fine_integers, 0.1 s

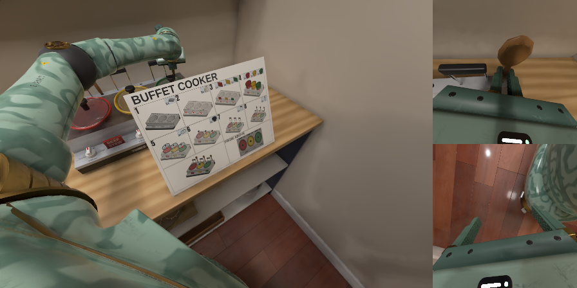R 83 -324 407, -26 0 -97, -1 100 0, 110. L 691 584 1005, 55 58 -61, 73 -69 0, 12. Base. Head 30 50. Camera 156 38 1311, 56 32 -77, 50 -87 0
8310,-32356,40729,130,-28811,-10,11000,69121,58408,100452,-23310,-9987,-11536,1154,0,0,0,5245,8731

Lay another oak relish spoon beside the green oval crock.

8321,-32344,40733,130,-28806,-5,11000,69166,58416,100196,-23364,-9997,-11437,2515,0,0,-1,5239,8730
